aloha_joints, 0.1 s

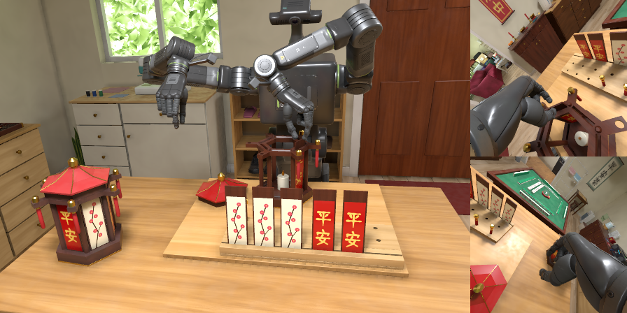R joints 123 66 -95 108 -100 76 -137, 509 -314 289, 6 0 -100, 100 1 6, 19, tips 15 23 124, 15 71 126, 7 43 74, -10 40 66, -22 39 60. L joints 135 -1 -117 91 107 -102 144, 449 29 231, 4 8 -100, -38 -92 -8, 6, tips 15 -32 123, 16 -61 125, 7 -45 64, -10 -42 58, -22 -42 52. Torso joints 241. Base. Camera 1505 74 589, -91 -21 -37, -20 98 -6
[2.348, -0.026, -2.040, 1.587, 1.875, -1.774, 2.512, 0.06, 0.015, -0.032, 0.123, 0.016, -0.061, 0.125, 0.007, -0.045, 0.064, -0.010, -0.042, 0.058, -0.022, -0.042, 0.052, 2.151, 1.147, -1.652, 1.878, -1.744, 1.332, -2.394, 0.20, 0.015, 0.023, 0.124, 0.015, 0.071, 0.126, 0.007, 0.043, 0.074, -0.010, 0.040, 0.066, -0.022, 0.039, 0.060, 0.241, 0.000, 0.000, 0.000]

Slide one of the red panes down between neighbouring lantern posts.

[2.343, -0.025, -2.029, 1.581, 1.868, -1.792, 2.510, 0.11, 0.016, -0.029, 0.124, 0.015, -0.066, 0.125, 0.007, -0.044, 0.072, -0.010, -0.041, 0.065, -0.021, -0.040, 0.058, 2.151, 1.147, -1.652, 1.877, -1.744, 1.333, -2.394, 0.19, 0.015, 0.023, 0.124, 0.014, 0.070, 0.126, 0.006, 0.043, 0.074, -0.010, 0.040, 0.066, -0.021, 0.039, 0.060, 0.240, 0.000, 0.000, 0.000]
